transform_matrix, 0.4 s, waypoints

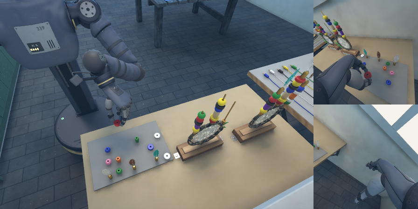R 540 -220 1035, 0 0 -100, 100 0 0, 96, tips 15 -12 123, 21 106 124, 4 106 125, -13 107 122, -28 104 102. L 550 191 860, 23 -26 -94, -74 -67 0, 12, tips 15 -27 125, 15 -64 126, 7 -44 69, -10 -41 61, -21 -40 55. Base. Camera 907 179 1362, -57 27 -77, 41 91 2
right matrix: 0.000 1.000 0.000 0.540 1.000 0.000 0.000 -0.220 0.000 0.000 -1.000 1.035; gripper: 0.096; thumb: 0.015 -0.012 0.123; index: 0.021 0.106 0.124; middle: 0.004 0.106 0.125; ring: -0.013 0.107 0.122; little: -0.028 0.104 0.102
left matrix: 0.633 -0.740 0.228 0.550 -0.694 -0.673 -0.256 0.191 0.343 0.004 -0.939 0.860; gripper: 0.012; thumb: 0.015 -0.027 0.125; index: 0.015 -0.064 0.126; middle: 0.007 -0.044 0.069; ring: -0.010 -0.041 0.061; little: -0.021 -0.040 0.055
base: 0.000 0.000 0.000

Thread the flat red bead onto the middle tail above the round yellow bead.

left matrix: 0.686 -0.684 0.248 0.580 -0.643 -0.730 -0.233 0.269 0.341 0.000 -0.940 0.916; gripper: 0.000; thumb: 0.015 -0.032 0.124; index: 0.015 -0.060 0.124; middle: 0.006 -0.044 0.069
